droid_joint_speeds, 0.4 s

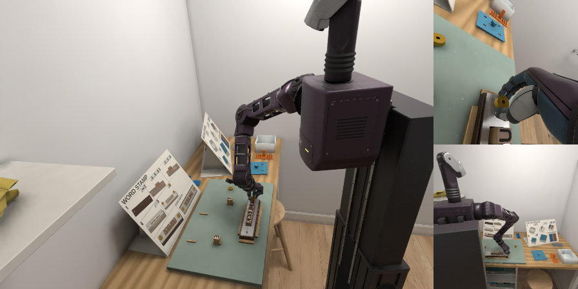R joints 55 48 -123 96 -120 75 18, 244 -315 66, 0 0 -100, -62 -79 0, 20, tips 12 23 105, 20 55 106, 6 57 106, -8 34 55, -18 33 50. Torso joints 887. Base. Camera 324 617 835, 6 -89 -45, -99 -1 -11

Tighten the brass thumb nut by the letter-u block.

[-0.14, 0.14, 0.42, -0.38, 0.85, -0.17, 0.32, 0.97, 0.004, 0.039, -0.010, -0.001, -0.009, -0.004, -0.002, -0.021, -0.007, 0.000, 0.000, -0.005, 0.001, 0.000, -0.003, 0.000, 0.000, 0.000, 0.000]
